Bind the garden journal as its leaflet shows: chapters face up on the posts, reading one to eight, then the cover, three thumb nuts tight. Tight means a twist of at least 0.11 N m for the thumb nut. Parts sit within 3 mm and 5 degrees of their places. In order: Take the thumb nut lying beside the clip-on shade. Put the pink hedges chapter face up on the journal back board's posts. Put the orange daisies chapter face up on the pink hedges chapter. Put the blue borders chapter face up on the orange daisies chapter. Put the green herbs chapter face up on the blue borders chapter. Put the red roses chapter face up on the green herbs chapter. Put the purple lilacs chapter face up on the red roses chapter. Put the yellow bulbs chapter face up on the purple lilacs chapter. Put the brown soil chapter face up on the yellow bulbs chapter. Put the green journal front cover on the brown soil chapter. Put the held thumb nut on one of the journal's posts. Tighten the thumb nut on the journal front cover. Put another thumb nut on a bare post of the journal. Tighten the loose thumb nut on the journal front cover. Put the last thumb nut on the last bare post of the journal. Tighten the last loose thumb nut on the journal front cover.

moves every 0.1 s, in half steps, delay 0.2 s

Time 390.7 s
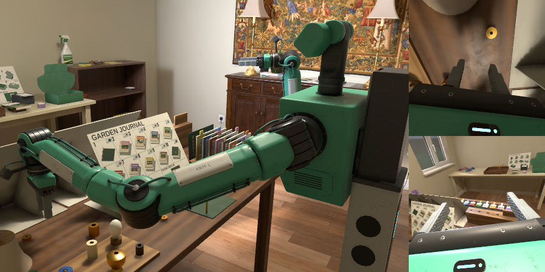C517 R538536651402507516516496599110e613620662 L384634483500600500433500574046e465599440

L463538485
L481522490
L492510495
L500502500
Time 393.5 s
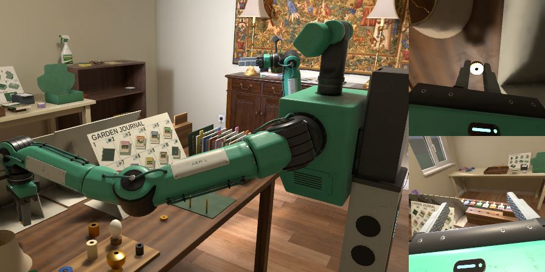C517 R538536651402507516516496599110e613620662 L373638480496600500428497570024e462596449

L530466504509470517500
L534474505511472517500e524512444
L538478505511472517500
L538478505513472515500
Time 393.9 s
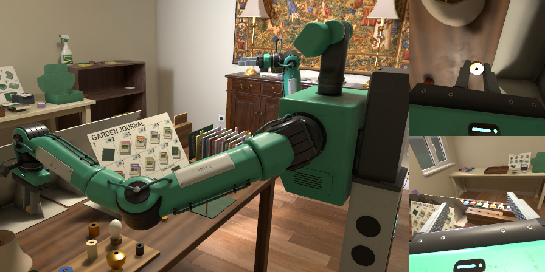C517 R538536651402507516516496599110e613620662 L379627480483598503415484550024e466598438

L536478503513472515500
L536478503511472517500
L536478503511472517500
L536476505511472517500
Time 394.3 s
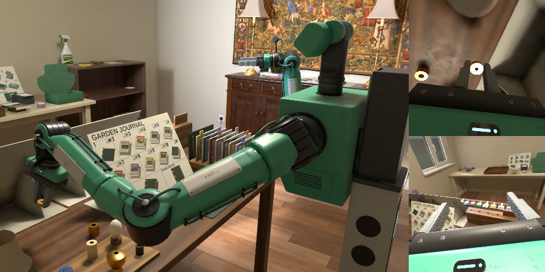C517 R538536651402507516516496599110e613620662 L385623481471595506410470532024e472600426

L538476505511472517500
L536476503511472517500
L536476503511472517500
L534476503511474515500
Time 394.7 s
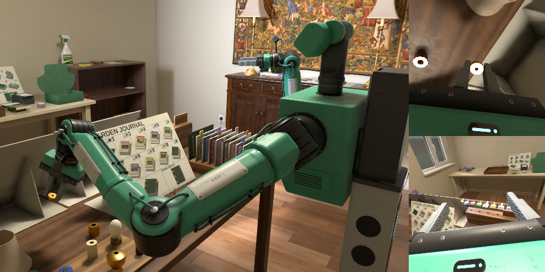C517 R538536651402507516516496599110e613620662 L394618483455589506411455507024e478601417

L528482500507480511500
L520488500505486508500
L510494501
L504496500
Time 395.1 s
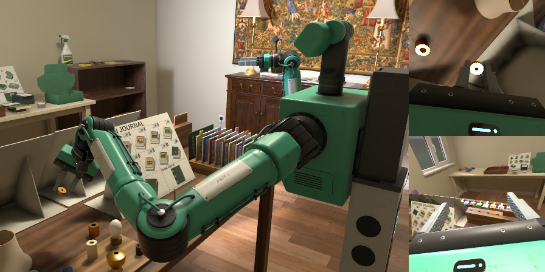C517 R538536651402507516516496599110e613620662 L401614483445584503417446489024e481599411

hold
hold
L502496498
R504494500 L502492498
R504488500e498490500 L502486500e498490504
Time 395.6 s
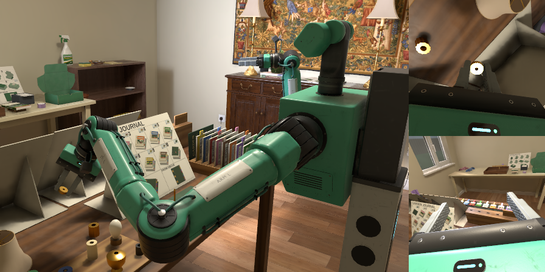C517 R538536651402507516516496599110e613620662 L401613483444583503418445487024e482599410

R502482500e500484498 L502480500e498482504
R502474498e500478498 L502474498e500476504
R504468498e500470498 L502468500e498470504
R504460498e498464498 L502460500e498464504
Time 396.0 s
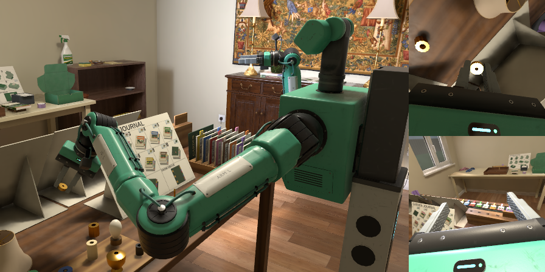C517 R538533651402507516516496599110e613617662 L401610483444583503418445487024e482597410

R502454500e498458500 L504454500e498460504
R502448500e498452504 L504448500e496458504
R504450500e498452504 L502448498e496460506
R504452500e498456502 L502450498e496460506
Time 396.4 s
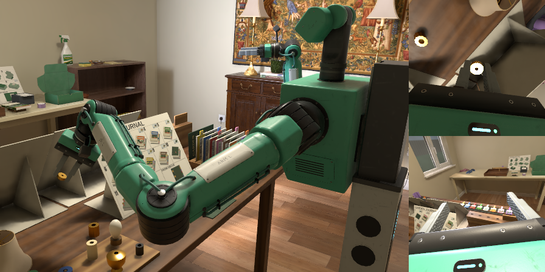C517 R538524651402507516516496599110e613609662 L401601483444583503418445487024e482589410

R502456500e498460500 L502456500e498460504
R502458498e498462498 L502458500e498462504
R504458498e500462498 L502456500e498462504
R504458500e500460498 L502456500e498460504
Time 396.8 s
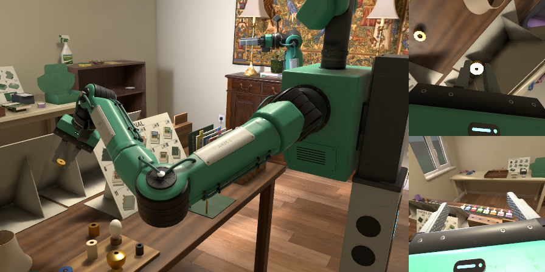C517 R538514651402508516516496599110e612599663 L401591483444583503418445487024e482580410

R504456500e498458500 L502454498e498460504
R502458500e498460500 L502456498e498462504
R502460498e500464498 L502460500e498464504
R504458500e500460498 L504458500e498462504
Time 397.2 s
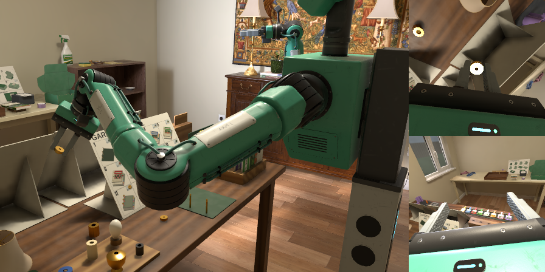C517 R538505651402507516516496599110e612590663 L401582483444583503418445487024e482570411

R504456500e498460498 L504456500e498460504
R504456500e498458500 L502454498e498460504
R502460498e500464498 L502460500e498462504
R502458498e500462498 L502458500e498462504
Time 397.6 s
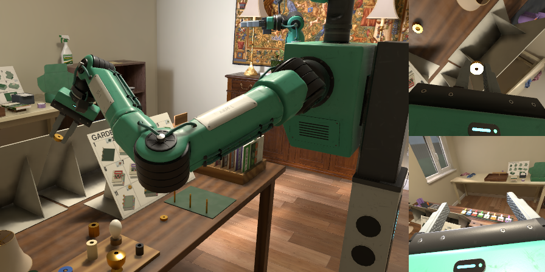C517 R538496651402507516516496599110e612581663 L401573483444583503418445487024e482561410

R504454500e498458500 L502452500e498460504
R504456500e498460500 L504454498e498462504
R504460500e500462498 L504458498e498462504
R504462498e500464498 L502460500e498462504
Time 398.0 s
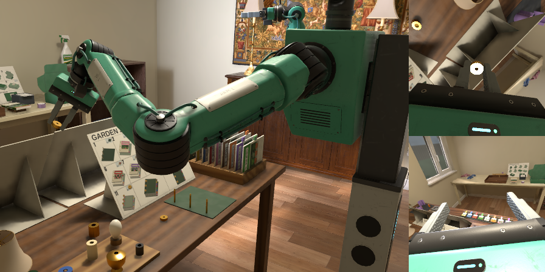C517 R538486651402507516516496599110e612571663 L401564483444583503418445487024e482552411

R504460498e500464498 L502460500e498464504
R502458500e498460498 L502458500e498462504
R502456500e498460500 L504456500e498460504
R504456500e498460500 L504454498e498462504
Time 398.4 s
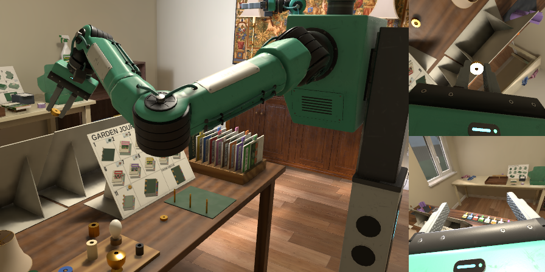C517 R538478651402507516516496599110e613563663 L401555483444583503418445487024e482544410

R504458500e498460500 L504456498e498464506
R504462498e500464498 L502460500e498464506
R504460498e500462498 L502458500e498462506
R504456500e498460498 L502456500e498460504
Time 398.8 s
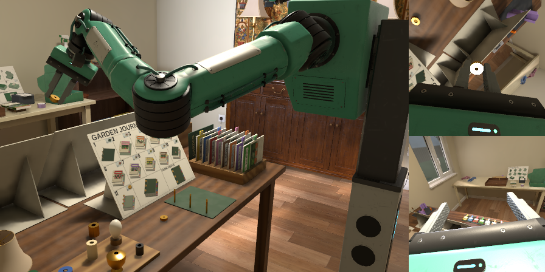C517 R538469651402508516516496599110e612554663 L401546483444583503418445487024e482535410

R504454500e498458500 L504454498e498460504
R502458500e498460500 L504456498e498462504
R502460500e498464498 L502460500e498464506
R504460498e498462498 L502458500e498462506
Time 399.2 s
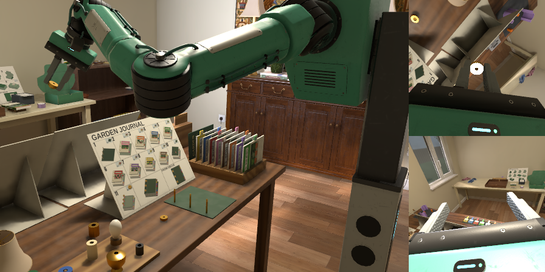C517 R538460651402507516516496599110e612545663 L401537483444583503418445487024e482525410

R504460498e500462498 L502458500e498462504
R504464500e502468496 L504464498e500464502
R504470500e502474494 L504472498e500468502
R504480498e500484494 L504478498e498478504
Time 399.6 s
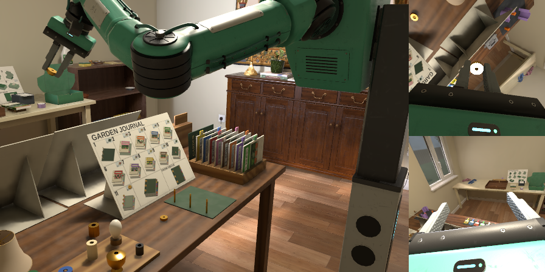C517 R538452651402508516516496599110e613536663 L401529483444583503418445487024e482517410

R504488500e498492498 L502486500e498490506
L502492500
hold
hold
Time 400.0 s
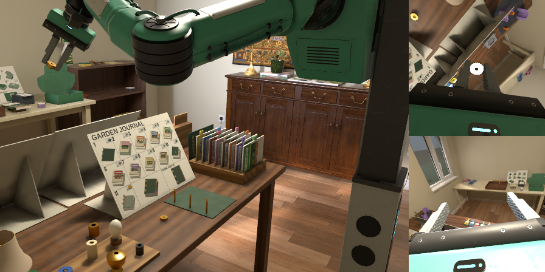C517 R538448651402507516516496599110e613532662 L401526483444583503418445487024e482511410

hold
R504498498 B500500501
B499500511
B497501528
B495501544
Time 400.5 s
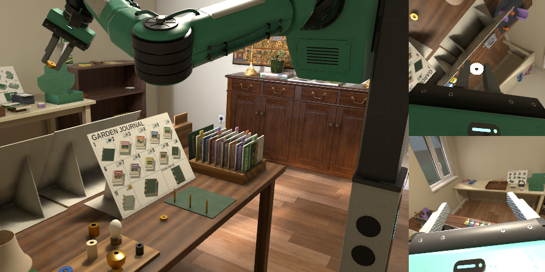C517 R538448651402507516516496599110e613532662 L401525483444583503418445487024e482511410

B493502555
B492502561
R504496496 B492502561
B494501554
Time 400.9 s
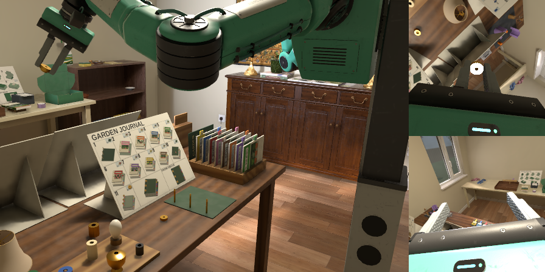C517 R523448641400507504504497600110e596532660 L407525458444583496420445477024e497511394

B496501541
B497500525
hold
hold
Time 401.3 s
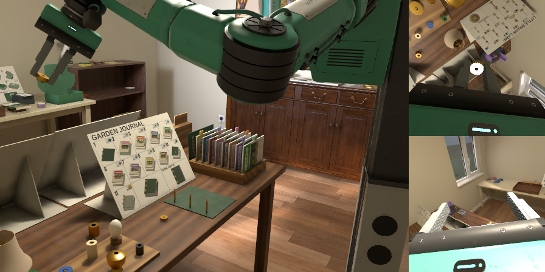C517 R506448623401507488488496599110e575532655 L421525423445583488424445464024e519511376

hold
hold
hold
R504500498
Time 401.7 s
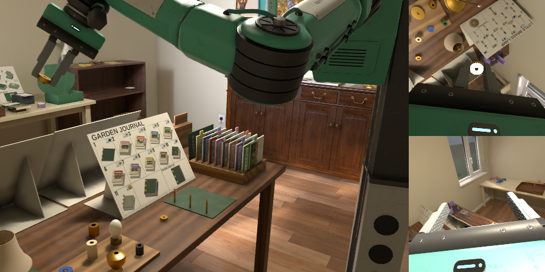C517 R504448622401507486486497599110e573532654 L423525421446583486425445463024e522511375

R500508502502498496500
R489524507507496490500
R481544511509492485500
R477566512514486481500
